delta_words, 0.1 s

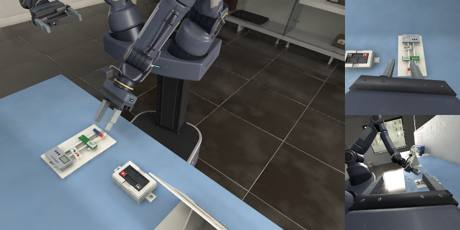R -352 360 860, 73 7 -68, -68 11 -73, 110. L -173 536 558, -45 74 -50, -71 4 70, 41. Base. Camera 636, 5 66 75, 100 -7 0

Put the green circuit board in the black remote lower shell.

R right 0 tipaway 0 L left 23 down 25 near 5 tipnear 3 ccw 4 tipleft 5 B500500500
